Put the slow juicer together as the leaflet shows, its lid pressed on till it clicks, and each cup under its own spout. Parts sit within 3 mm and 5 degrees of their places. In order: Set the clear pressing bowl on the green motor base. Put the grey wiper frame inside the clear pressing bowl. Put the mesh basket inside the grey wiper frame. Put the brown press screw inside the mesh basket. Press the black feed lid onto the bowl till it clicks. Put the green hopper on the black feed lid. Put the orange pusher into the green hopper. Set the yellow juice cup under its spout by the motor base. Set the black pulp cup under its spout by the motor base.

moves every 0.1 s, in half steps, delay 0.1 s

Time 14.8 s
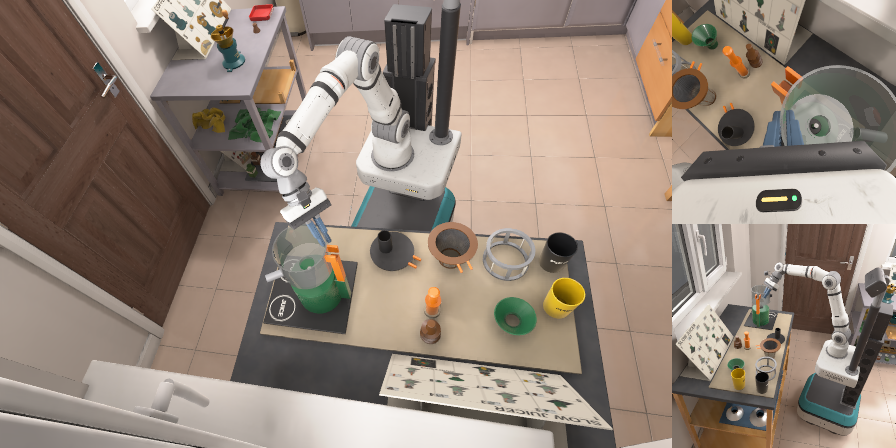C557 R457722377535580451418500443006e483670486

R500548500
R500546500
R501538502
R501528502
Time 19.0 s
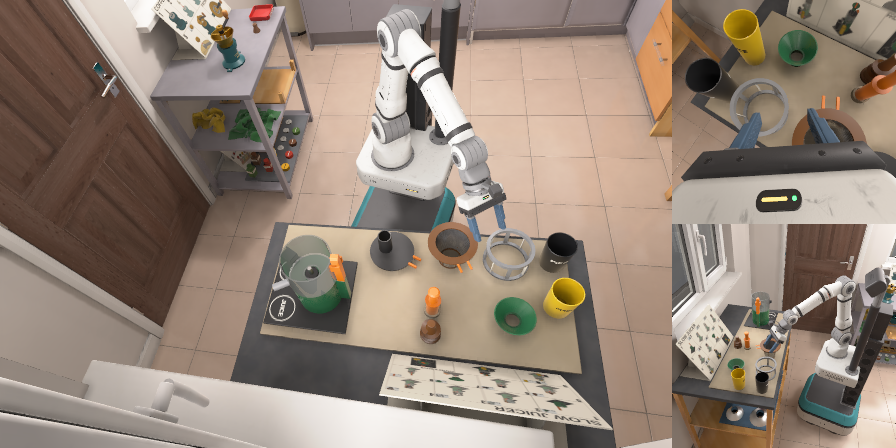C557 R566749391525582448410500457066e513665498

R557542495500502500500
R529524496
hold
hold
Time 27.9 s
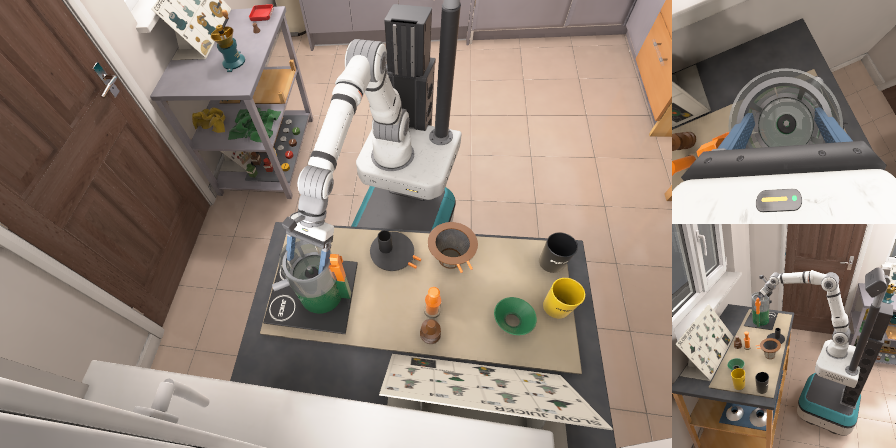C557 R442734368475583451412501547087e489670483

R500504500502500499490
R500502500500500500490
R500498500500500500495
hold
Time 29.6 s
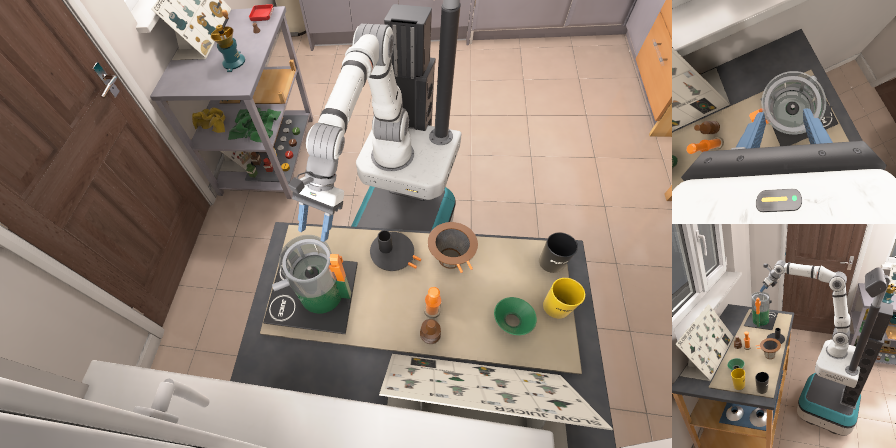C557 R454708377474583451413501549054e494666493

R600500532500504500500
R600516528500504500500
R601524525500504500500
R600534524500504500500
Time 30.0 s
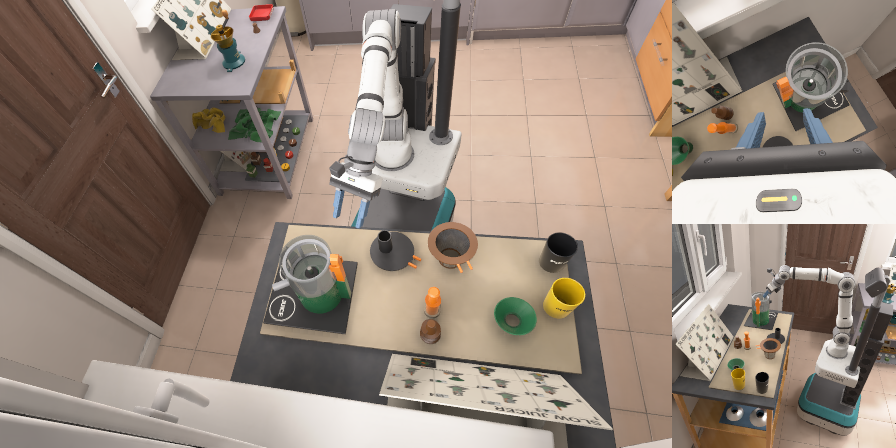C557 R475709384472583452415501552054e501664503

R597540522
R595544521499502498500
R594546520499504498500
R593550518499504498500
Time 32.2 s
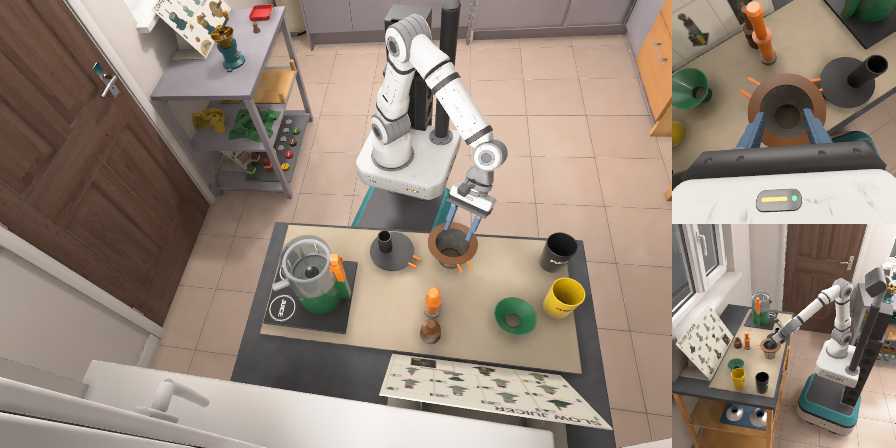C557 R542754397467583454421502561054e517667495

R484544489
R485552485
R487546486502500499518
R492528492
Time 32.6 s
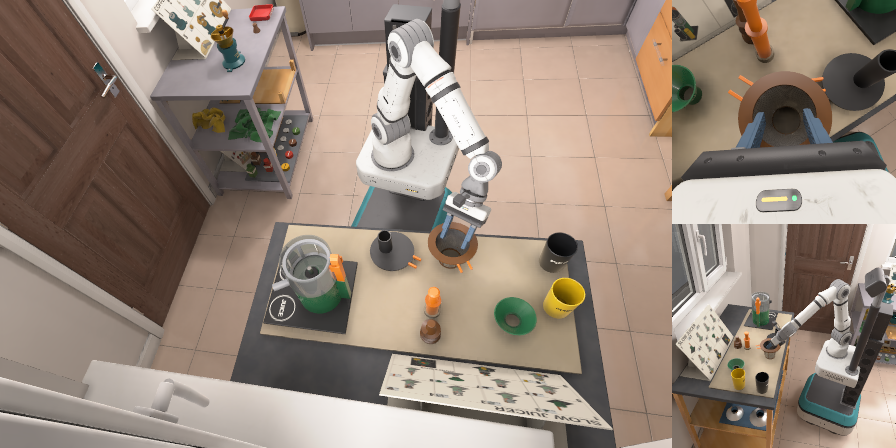C557 R540763394467583455421501561054e518668491

hold
hold
hold
hold
R500494500
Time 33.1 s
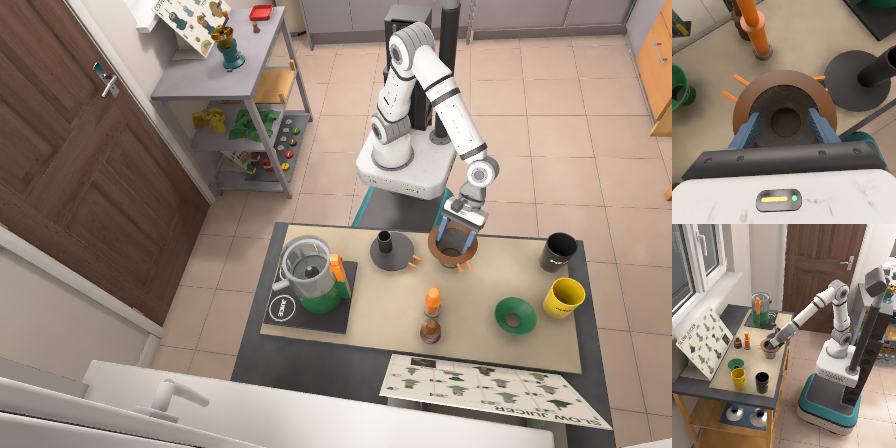C557 R539765394467584456421501561069e519668489

R500478500
R500460500
R500444500
R500440500
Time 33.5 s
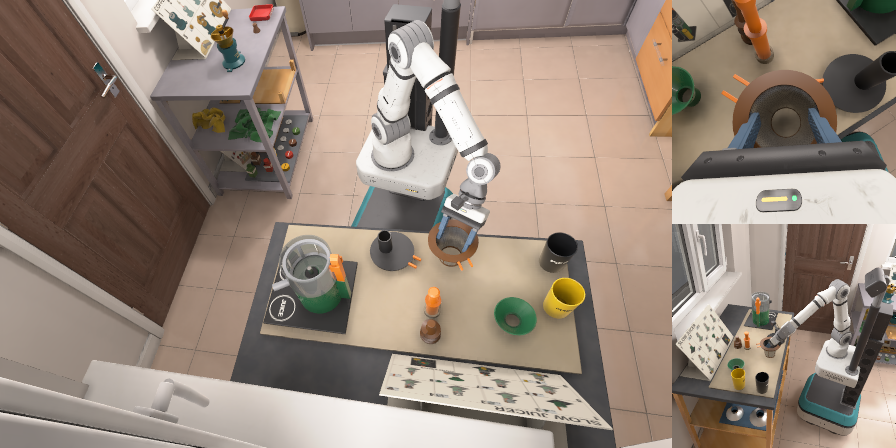C557 R539761394467584456421501561069e518668491

R498460501
hold
hold
hold
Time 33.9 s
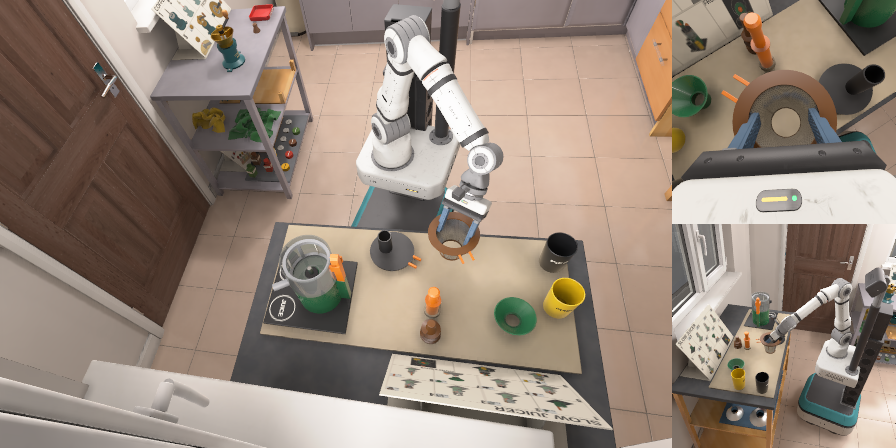C557 R539753394467584456421501561069e516667494

hold
R482470495499492503500
R463440490499484503500
R444424488500478500500
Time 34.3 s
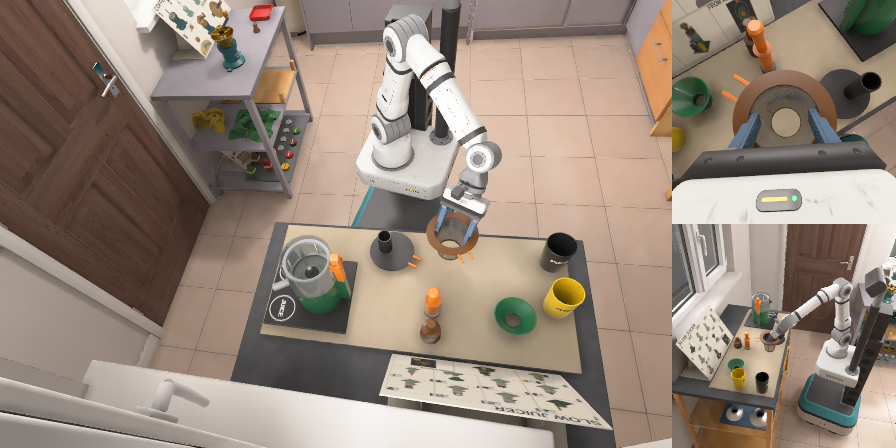C557 R536749393468583454418501558069e515666495

R434424483500476500500
R427426482500476500500
R425428483500474500500
R424430481501474502500
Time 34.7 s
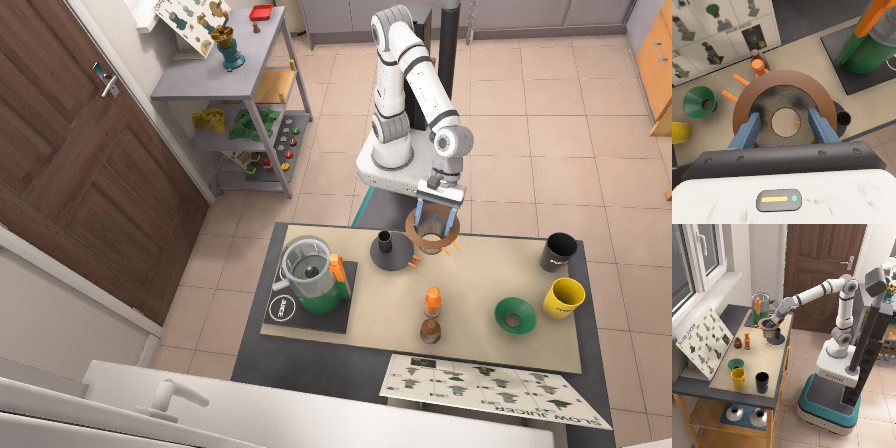C557 R522732389478583449409501542069e508664504

R422432482501474502500
R420434483500474500500
R419434481500476500500
R418436482499476503500
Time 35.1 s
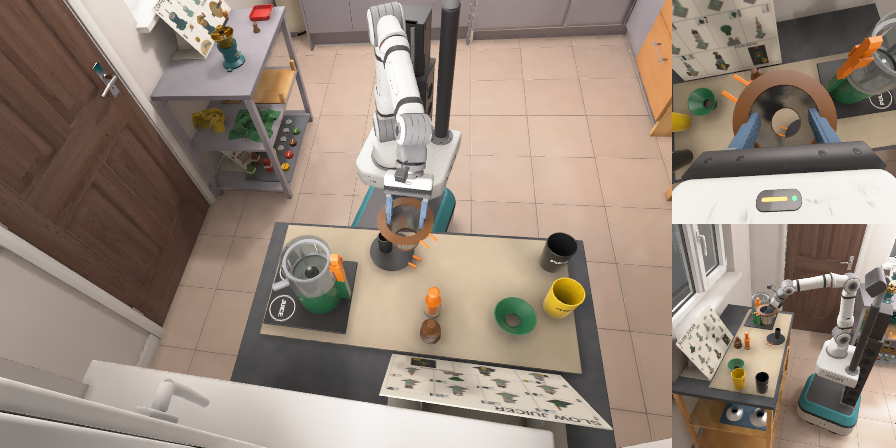C557 R505718385489583446403502523069e504663509

R417440480499474503500
R415442481501474502500
R415444481501474502500
R415446481500474500500
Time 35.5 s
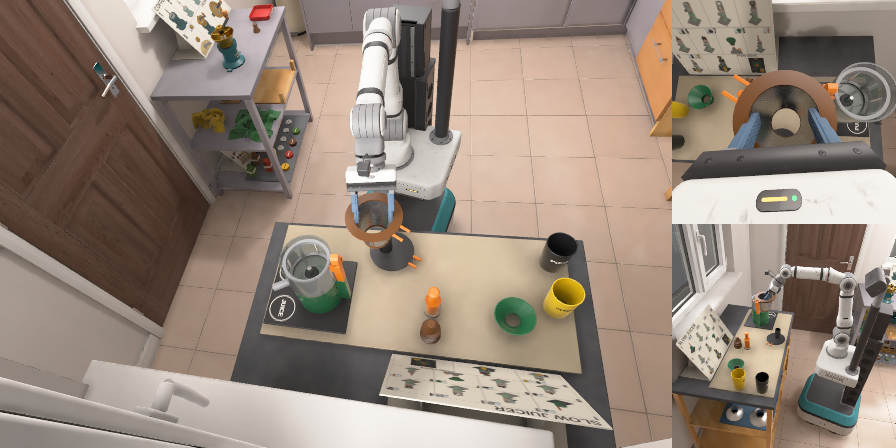C557 R486704380499583445400501503069e501664505

R410450481500476500500
R408456480498476501500
R408462480498474501500
R403472479500474500500
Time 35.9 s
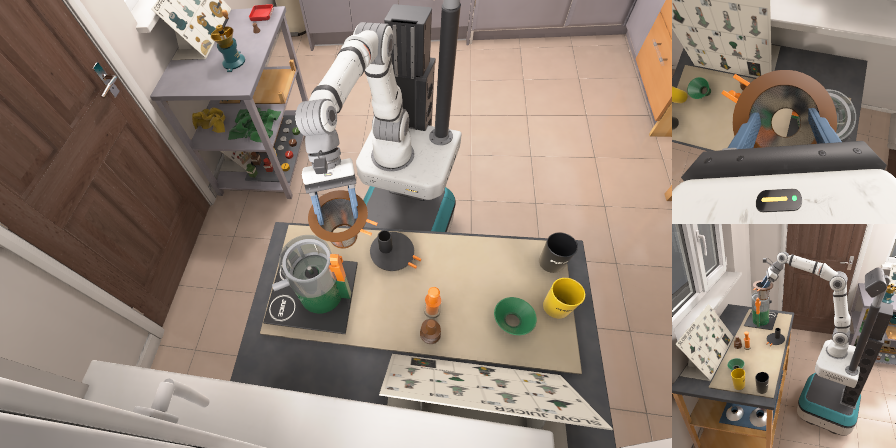C557 R467693376510583445401501484069e494666494

R403488478500476500500
R410518481499476503500
R424546486498476501500
R452572491500478500500
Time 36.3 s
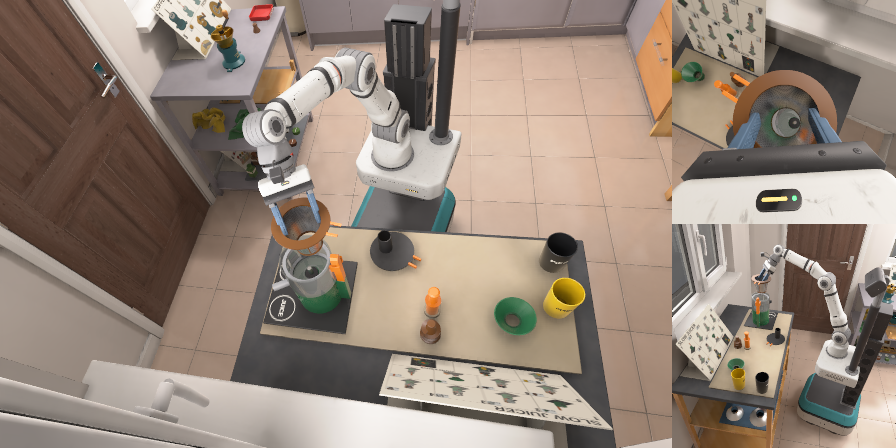C557 R447694371520583448406500465069e481673480

R478590494500482500500
R497590499
R499584503500498500500
R499570503
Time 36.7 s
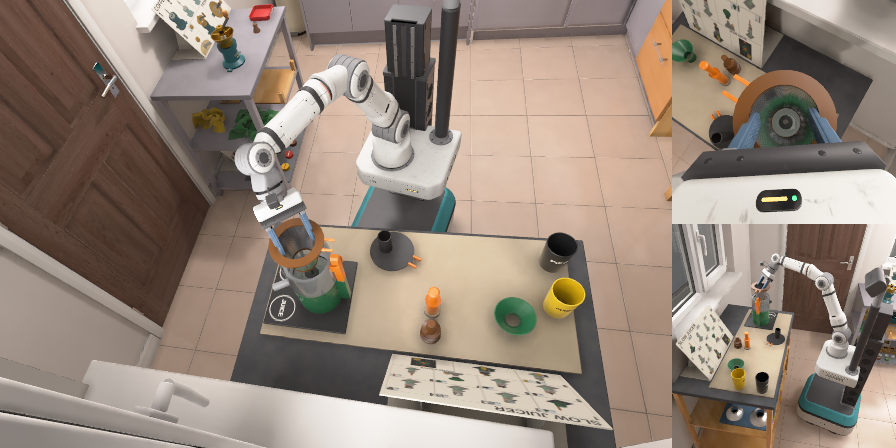C557 R442713370526583450411501455069e476676477

R501554502
R501528502
hold
R501498502
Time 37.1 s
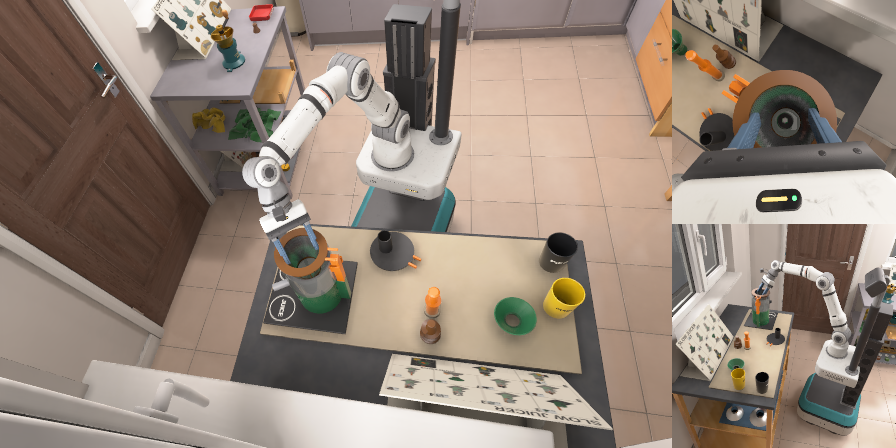C557 R442723370526583450411501455069e476675478

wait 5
R503504497
R507512495497500499500
R505520496
R502524499
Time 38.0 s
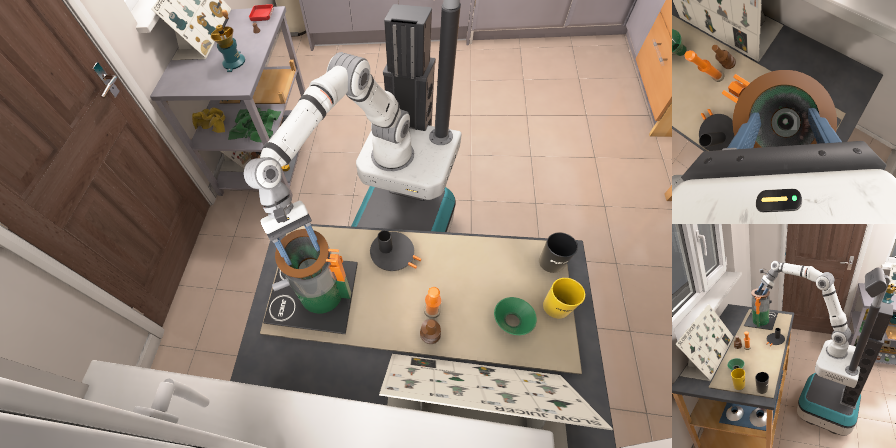C557 R443724369526582450411501455069e477675478

R500526500
R501522502
R501510502
hold
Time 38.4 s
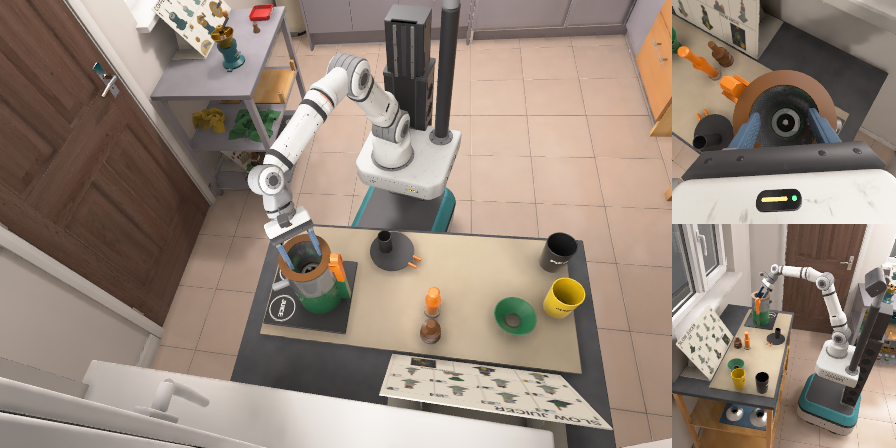C557 R443729369526582449411501455069e477675478

R500502500
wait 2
R500502500500500500490
R500502500500500500490
R500502500500500500490
R500502500500500500490
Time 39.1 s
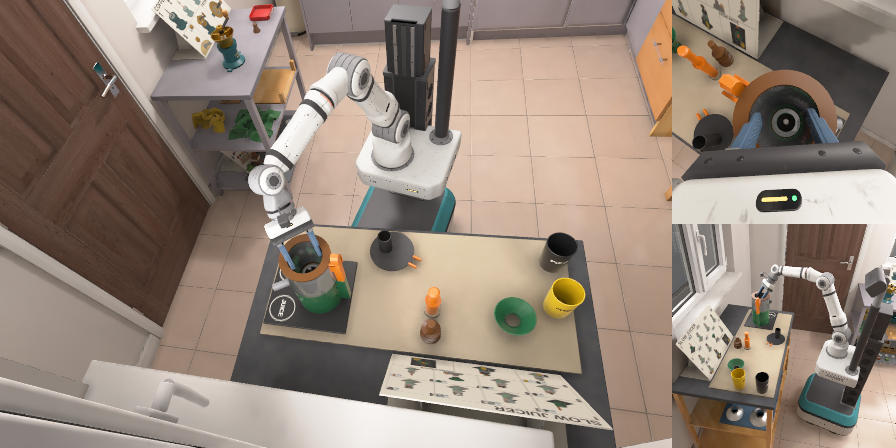C557 R443730369526582449411501455060e477675478

R500500500500500500497
hold
hold
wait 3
R496474506
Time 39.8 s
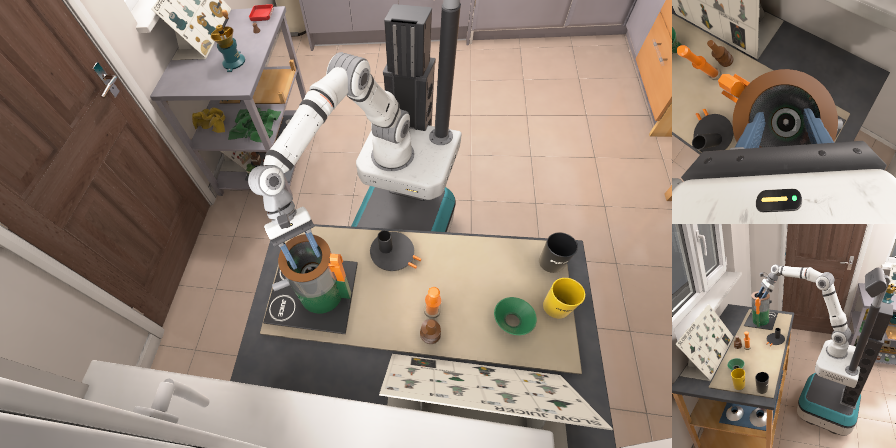C557 R443730369526582449411501455056e477675478

R495446513500500500486
R497426523498496501500
R507420530500492500500
R527422541500488500500
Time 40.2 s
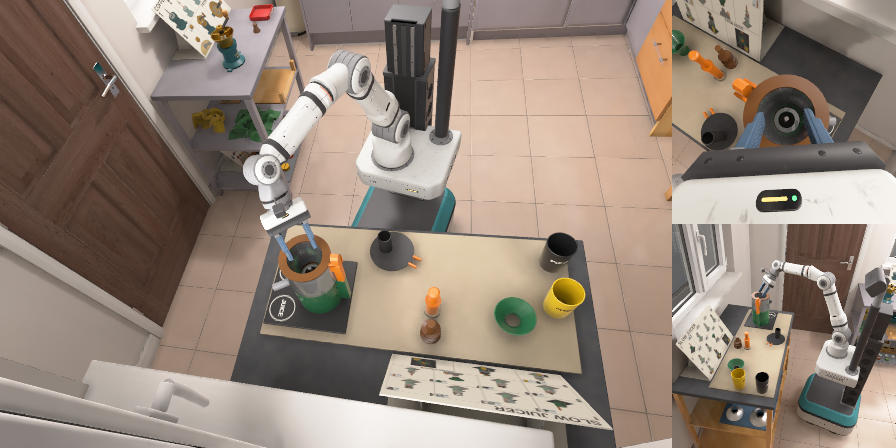C557 R442720372526582449411500454055e477674480

R552430549500484500500
R577450551500484500500
R592470545500484500500
R603492529500484500500
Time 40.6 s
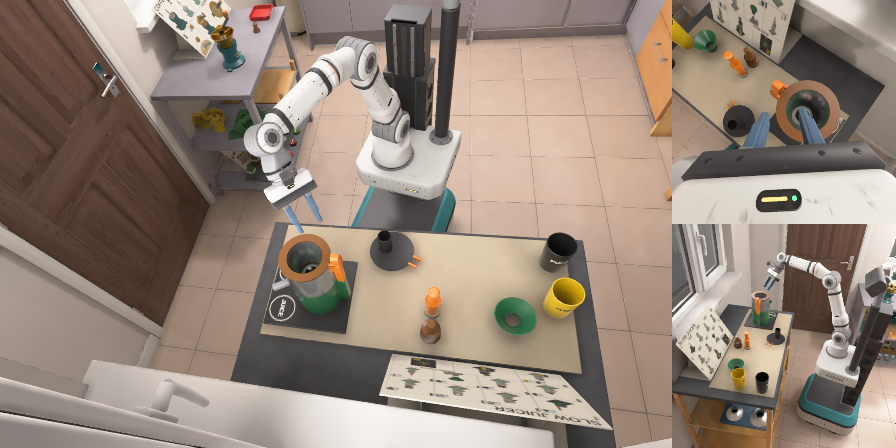C557 R453705382531582452416500445042e483669488

R606508512500484500500
R603526490500484500500
R595536473500482500500
R586546457501482497500
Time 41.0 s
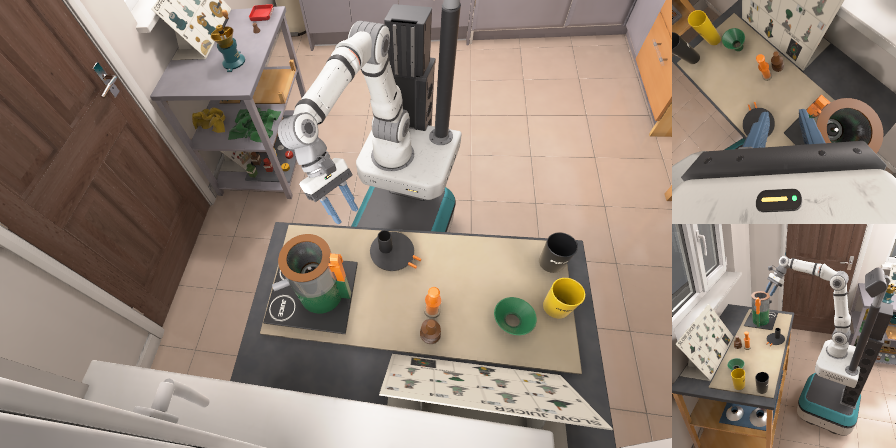C557 R475707385536582456423499436042e492666495

R578552448501484497500
R568554437499484498500
R561556431497484499500
R554560428500484500500
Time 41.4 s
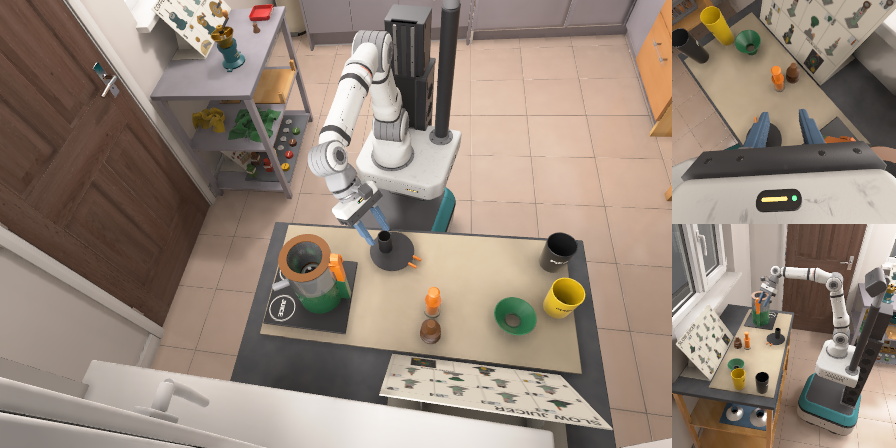C557 R493718375542582461432500426042e493668486

R546562427500486500500
R541564425497486499500
R539566424497484499500
R535568426499484498500
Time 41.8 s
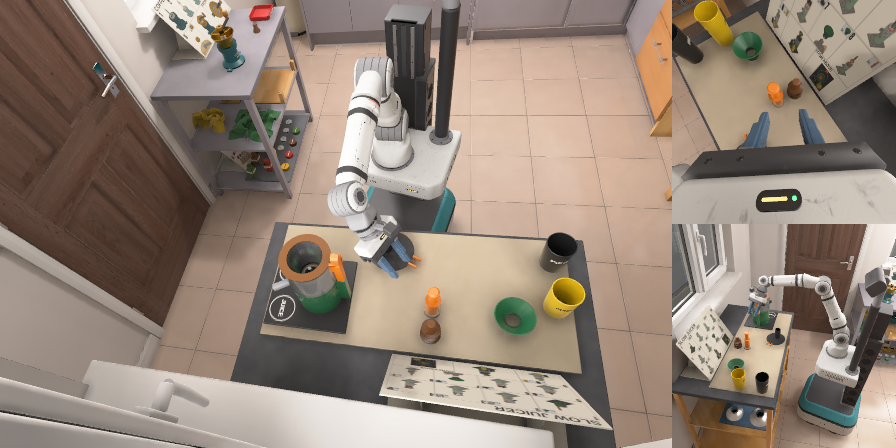C557 R504731359547582466441500419042e493676469

R535574430499484498500
R533576437498486501500
R533576446498486501500
R526562465499490498500
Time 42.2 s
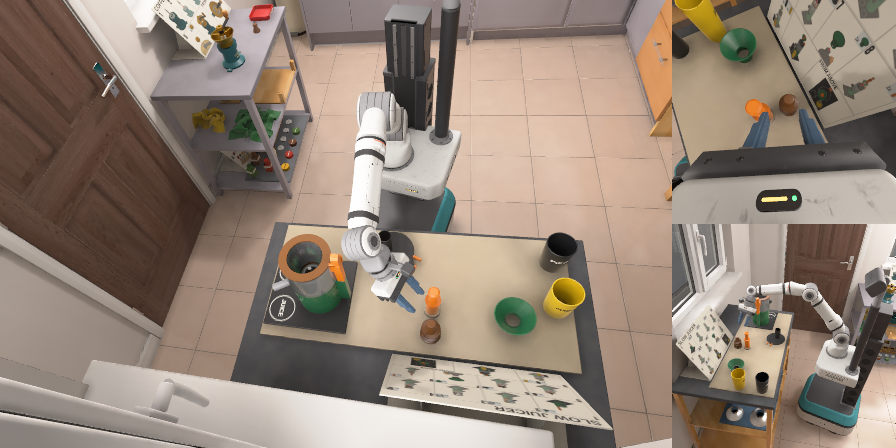C557 R512747343551582472452500412042e493689451

R518544481499492498500
R510520493
hold
hold
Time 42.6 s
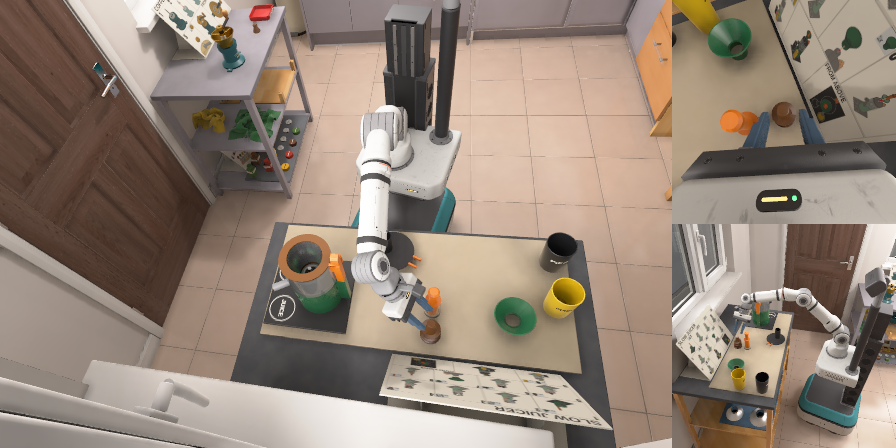C557 R516758338553581475458500409042e494696444

hold
hold
R506514499
R514530498
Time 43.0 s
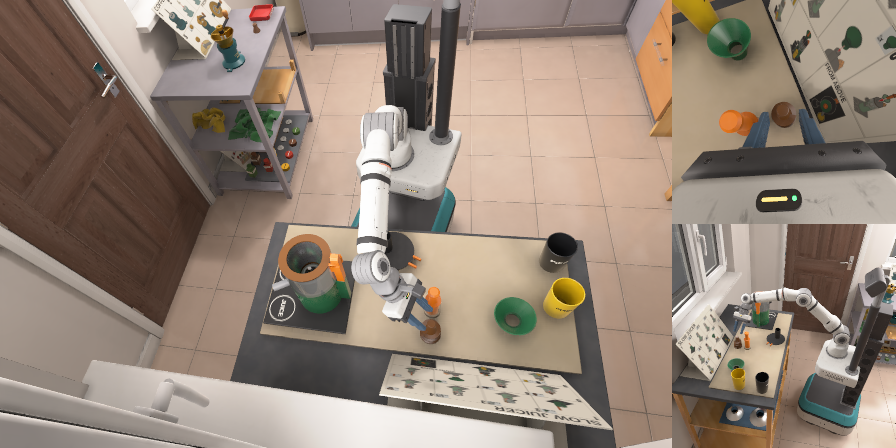C557 R516758338553581475457500410042e494696444

R518536496
R515534495
R514532496
R513528494
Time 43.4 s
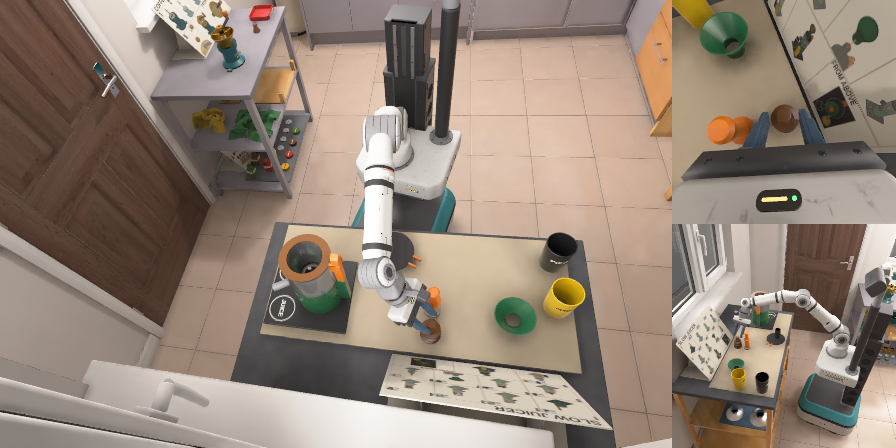C557 R519764337553581475457500410042e496698442

R507516497
hold
R500498500
R500498500500500500460
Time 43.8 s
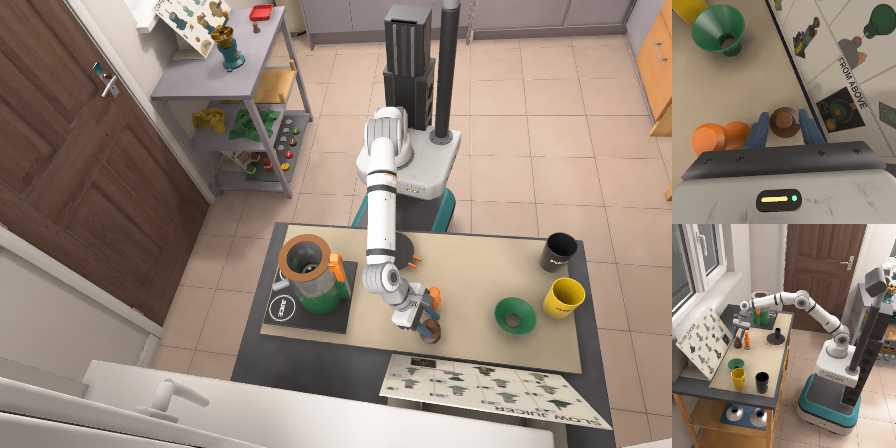C557 R521768336553581475457500410042e496699441

R500500500500500500460
R500500500500500500460
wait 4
R500498500500500500461
hold
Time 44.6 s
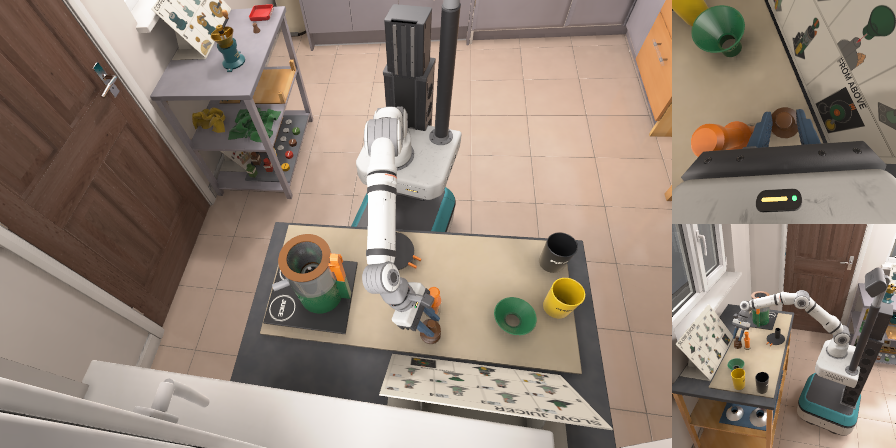C557 R521768336553581475457500410030e496699441

hold
R500504500
R500488500
R500466500
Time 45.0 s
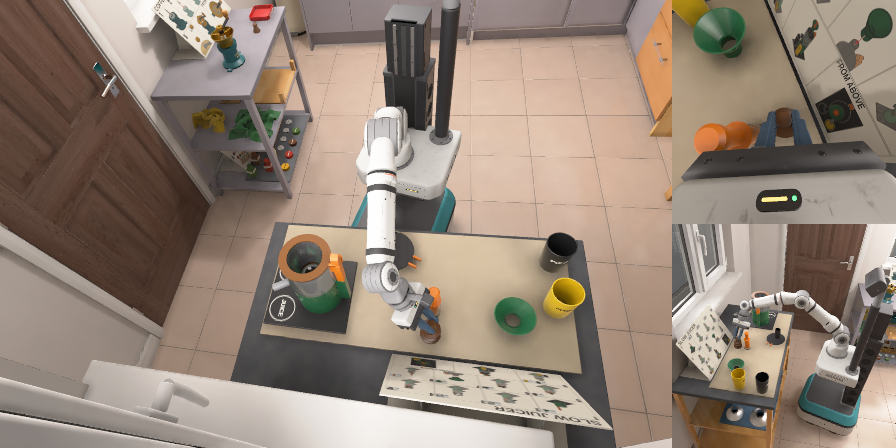C557 R521768336553581475457500410021e496699441

R501442502
R501436502
R500458500
hold
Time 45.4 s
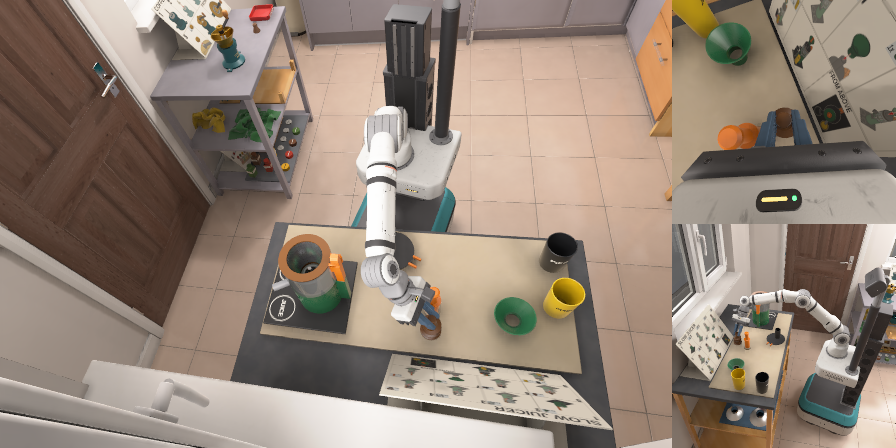C557 R521758336553581475457500410021e496697443

hold
hold
hold
R498474501500510500500
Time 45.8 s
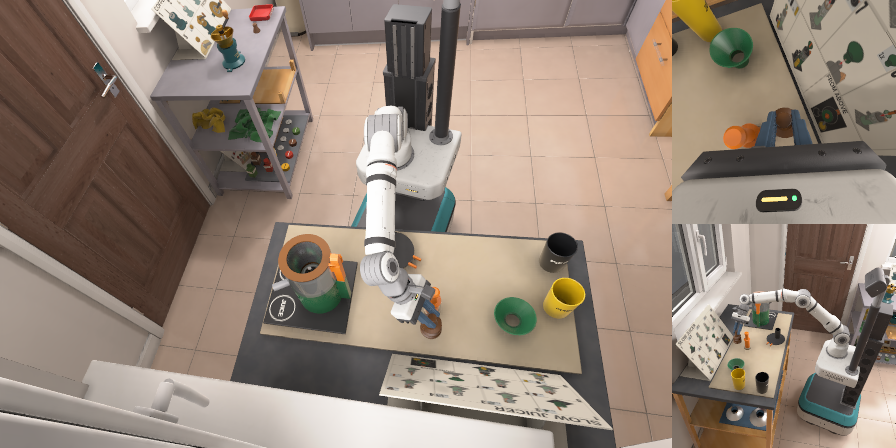C557 R521756336553581475457500410021e496697443

R496446500500520500500
R492418501501528502500
R486406502501534502500
R476400506500536500500
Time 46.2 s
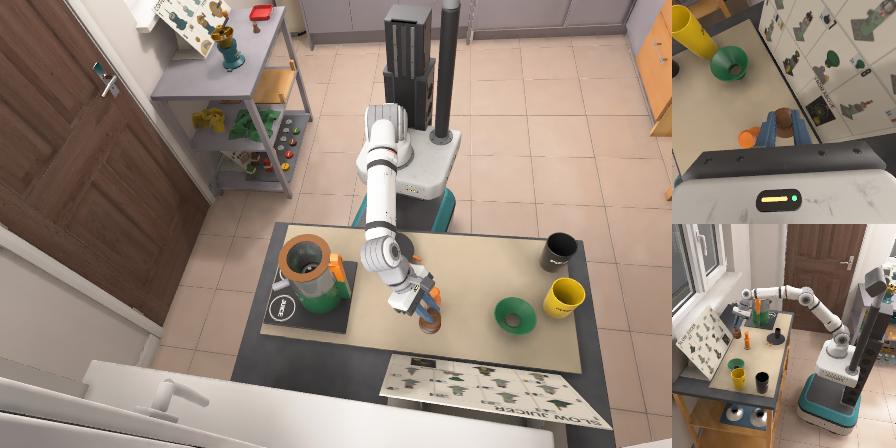C557 R520743336547582467443500418021e497693447

R467398510500536500500
R459402512500538500500
R454408516500538500500
R446412522500536500500
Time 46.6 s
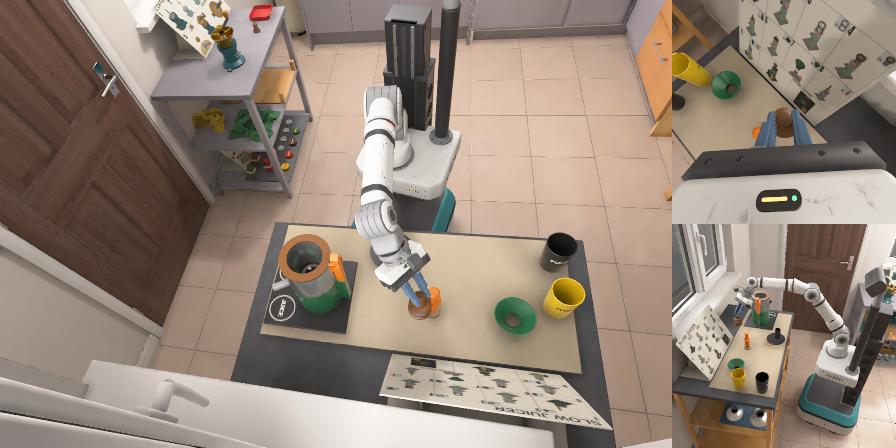C557 R512722338536582456422501437021e497685455

R439416525500536500500
R433422527502538499500
R429428532503538501500
R423436534501536502500
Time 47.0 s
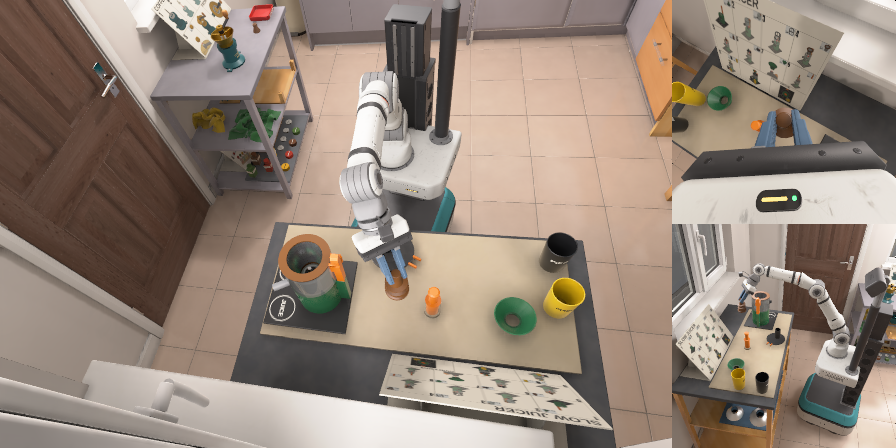C557 R498704344523583448408502461021e496680463

R418442536500536500500
R412450539500538500500
R409460540500538500500
R408468543500538500500
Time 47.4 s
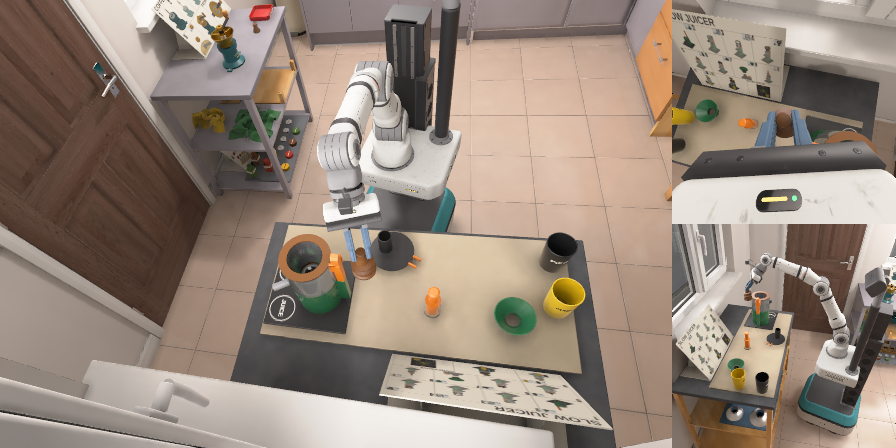C557 R480693352508583444401501489021e493676469

R404478545502538499500
R404490545502536499500
R404506545501536502500
R408524545501538502500
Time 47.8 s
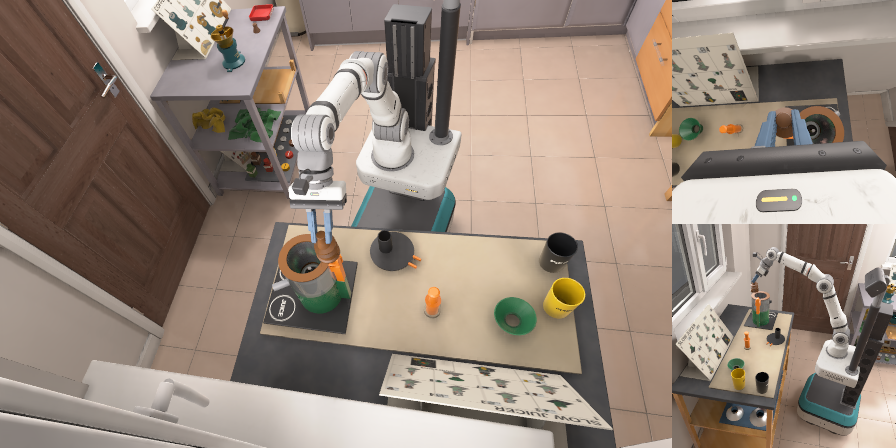C557 R458690361493583445401502517021e489673475

R419546540502538499500
R440570529502534499500
R463586516500530500500
R484588509500518500500
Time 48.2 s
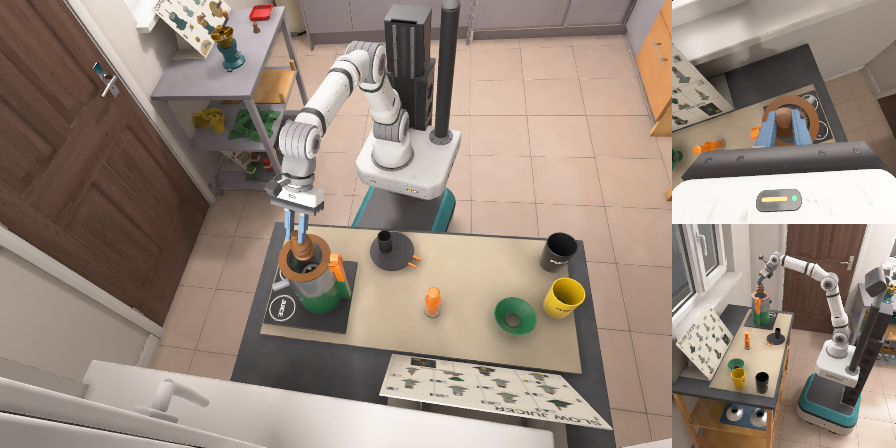C557 R443702368478584450410502543021e488671482

R497586503
R503572501
R503556501500500500500
R501530502
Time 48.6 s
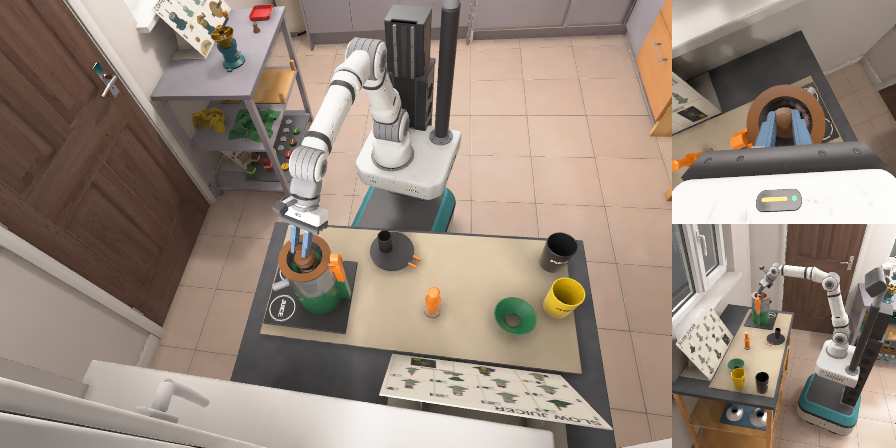C557 R441719369476584451412502547021e489670484

hold
hold
hold
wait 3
R500500500499498503500
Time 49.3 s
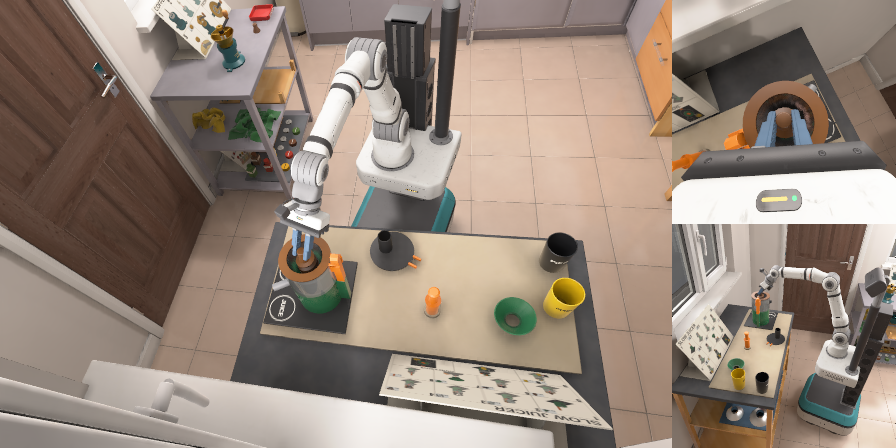C557 R441722369476584451412502548021e489670484

R500502500497496503500
R501502502496496502500
R501504502498496501500
R501506502499496503500
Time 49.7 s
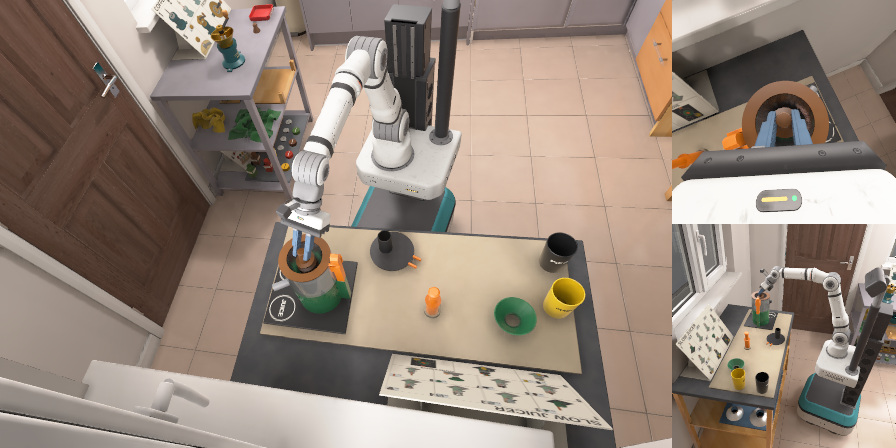C557 R441723369476582449411502545021e489669485

R500510500499496503500
R500514500
R501520502
R501514502
